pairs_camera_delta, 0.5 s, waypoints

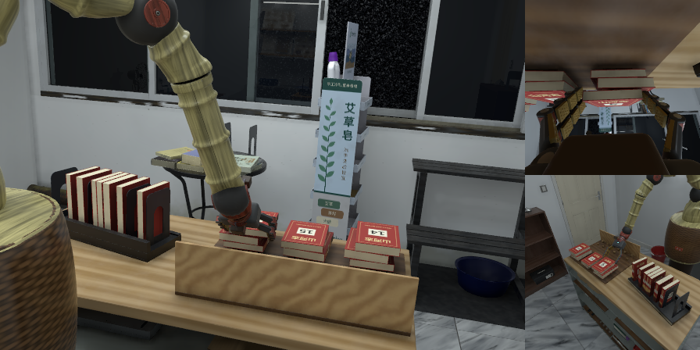R -36 149 1319, 12 36 92, -98 -10 17, 112. Base. Camera 588, 5 -96 -27

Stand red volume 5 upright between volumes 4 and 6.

position x=+8 y=-91 z=+13 rotation rx=-32.5 ry=-3.3 rz=+5.7 grip=-10 | base forward=+0 left=+0 turn_left=+0.0
